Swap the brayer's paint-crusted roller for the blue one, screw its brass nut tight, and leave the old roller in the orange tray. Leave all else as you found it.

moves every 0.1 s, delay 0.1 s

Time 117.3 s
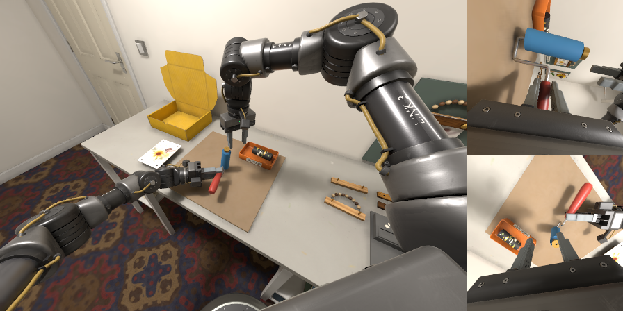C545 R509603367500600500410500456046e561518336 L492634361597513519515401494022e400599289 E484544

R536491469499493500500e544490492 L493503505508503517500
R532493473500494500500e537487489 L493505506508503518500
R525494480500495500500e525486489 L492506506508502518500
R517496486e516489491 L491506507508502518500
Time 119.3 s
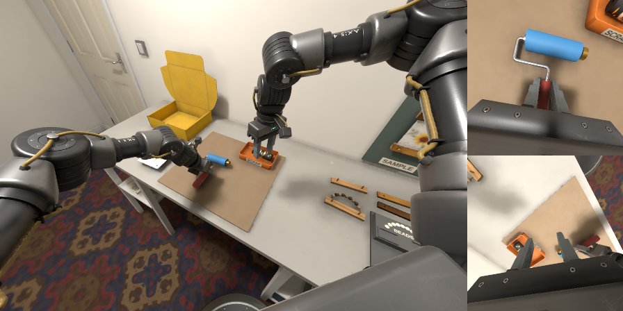C545 R528599351500600500416500446046e583511330 L476648374529588538586493450022e417559306 E484544

hold
L499501500501500501500
hold
hold
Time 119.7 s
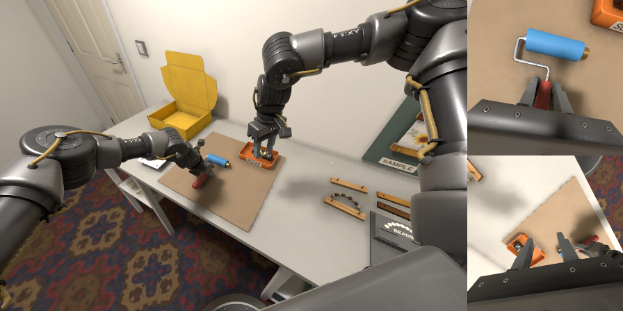C545 R528599351500600500416500446046e583511331 L475649374524588541586500449039e419559307 E484544

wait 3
L500500500
hold
hold
L500501500
hold
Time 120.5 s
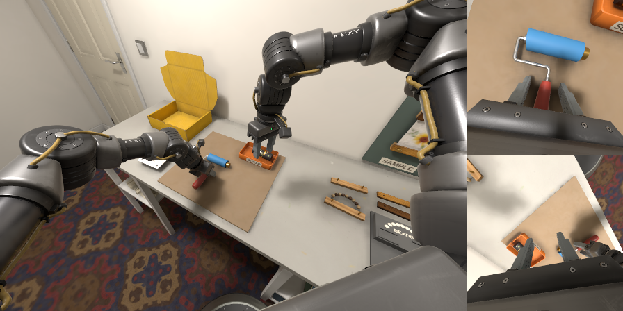C545 R528599351500600500416500446046e583511331 L475649374524588541586500450056e419559307 E484544

hold
hold
L500491499
L499482498
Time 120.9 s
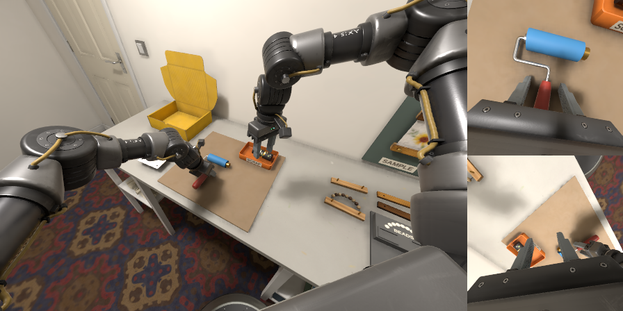C545 R528599351500600500416500446046e583511331 L475649374524588541586500450056e419559307 E484544

L496469498
L493462498e491471498
L485457502
L478459506
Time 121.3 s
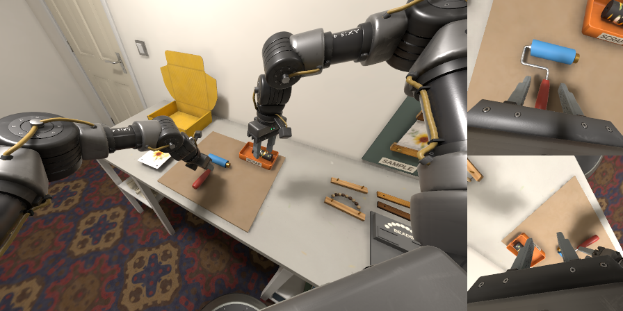C545 R528599351500600500416500446046e583511331 L473637374524588541586500450056e416552306 E484544

L473464509499500500500
L474470510
L479478509
L486485506
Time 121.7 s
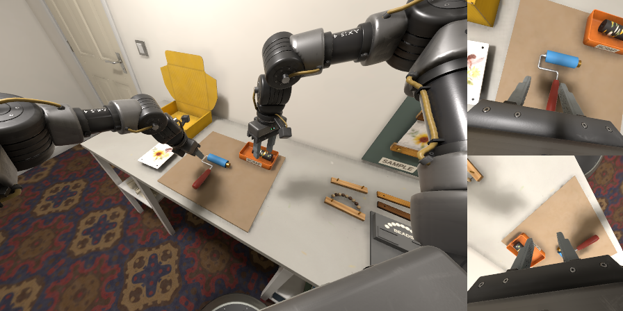C545 R528599351500600500416500446046e583511331 L463623377524588540586500450056e410542304 E484544

L493492502
hold
L500500500
hold
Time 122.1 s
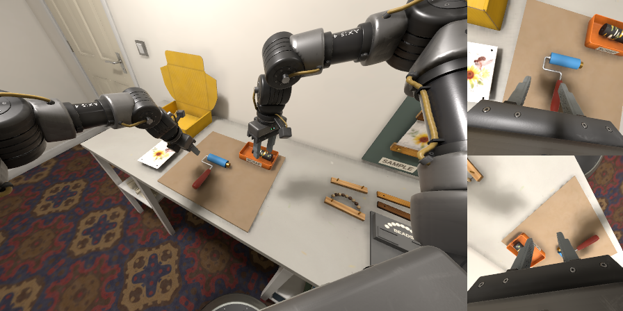C545 R528599351500600500416500446046e583511331 L460620378524589540586500450056e408539303 E484544

hold
hold
hold
hold
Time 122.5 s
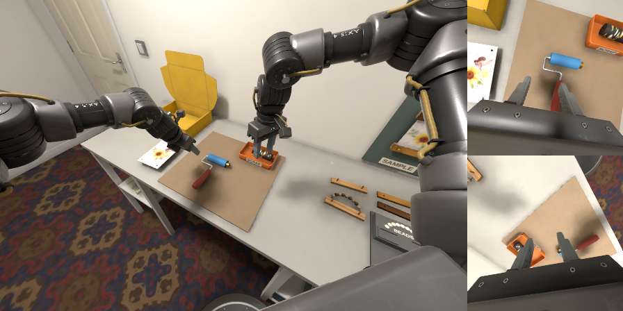C545 R528599351500600500416500446046e583511331 L460620378524589540586500450056e408540303 E484544

hold
hold
hold
hold
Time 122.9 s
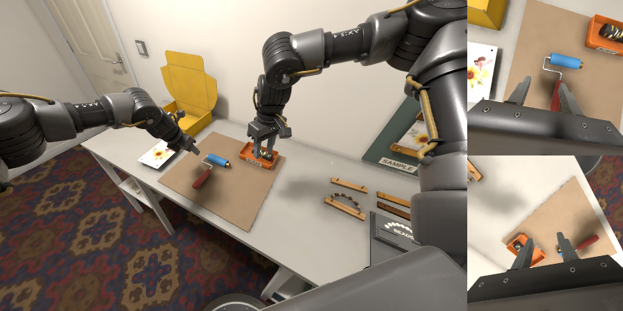C545 R528599351500600500416500446046e583511331 L460620378524589540586500450056e408540303 E484544

done
